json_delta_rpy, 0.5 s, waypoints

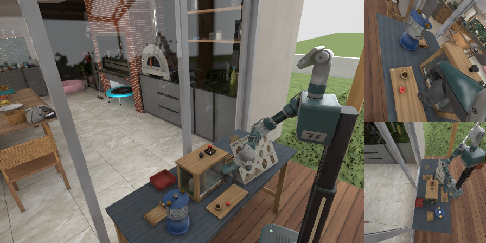R 414 241 936, -1 -1 -100, 91 42 -1, 23, tips 15 21 124, 15 73 126, 6 44 75, -10 41 66, -21 39 59. Base. Camera 178 1203 1803, 43 -79 -43, -89 -46 -5

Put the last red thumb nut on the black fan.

{"arm": {"position": {"x": -11.7, "y": 16.8, "z": -117.3}, "rotation": {"roll": 0.5, "pitch": 0.1, "yaw": 0.0}, "grip": 0.23, "thumb": {"thumb_x": 0.1, "thumb_y": -0.1, "thumb_z": 0.0}, "index": {"index_x": -0.1, "index_y": 0.1, "index_z": 0.0}, "middle": {"middle_x": -0.1, "middle_y": -0.3, "middle_z": -0.6}, "ring": {"ring_x": -0.1, "ring_y": -0.2, "ring_z": -0.7}, "little": {"little_x": 0.3, "little_y": 0.0, "little_z": 0.0}}, "base": {"forward": 0.1, "left": 0.1, "turn_left": 0.0}}
